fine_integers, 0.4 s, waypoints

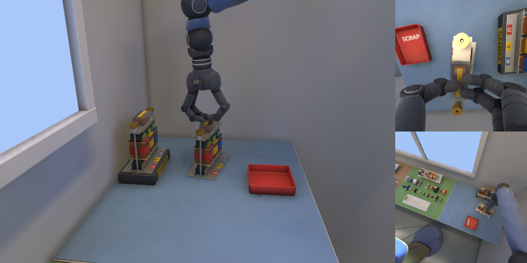R 741 -639 1010, -8 -6 -100, 99 -13 -7, 3, tips 0 -13 157, 15 16 156, -15 8 158. Base. Camera 562 317 1322, 20 -92 -34, -98 -21 -1
74098,-63934,101027,-23523,-20708,1518,315,0,-1343,15669,1517,1645,15589,-1517,800,15814,0,0,0

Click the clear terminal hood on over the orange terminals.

73762,-63968,101366,-23447,-20725,1765,6933,0,-4813,15994,1517,4468,16158,-1517,4753,15844,4,4,2
